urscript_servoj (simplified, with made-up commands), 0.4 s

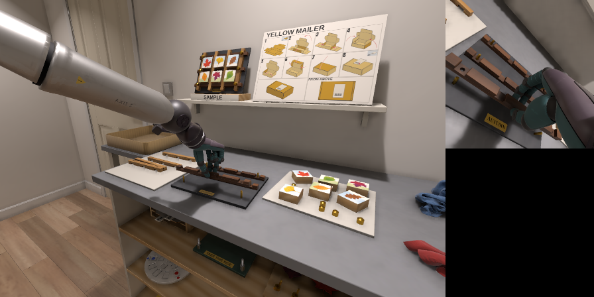R joints 37 34 32 86 -6 23 -26, 668 -97 893, 12 -7 -99, 97 23 10, 11, tips 15 34 124, 24 61 125, 6 61 125, -10 42 56, -22 41 52. Torso joints 529. Base. Camera 260 -519 1153, 71 64 -30, 66 -75 -1
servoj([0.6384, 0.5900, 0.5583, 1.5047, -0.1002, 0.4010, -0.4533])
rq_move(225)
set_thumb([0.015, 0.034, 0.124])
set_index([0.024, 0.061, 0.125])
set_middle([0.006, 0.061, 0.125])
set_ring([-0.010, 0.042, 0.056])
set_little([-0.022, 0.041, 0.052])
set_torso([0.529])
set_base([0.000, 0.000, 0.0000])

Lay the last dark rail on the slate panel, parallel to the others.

servoj([0.6372, 0.5974, 0.5535, 1.5086, -0.1012, 0.3889, -0.4561])
rq_move(255)
set_thumb([0.017, 0.048, 0.119])
set_index([0.023, 0.054, 0.123])
set_middle([0.006, 0.055, 0.122])
set_little([-0.021, 0.041, 0.052])
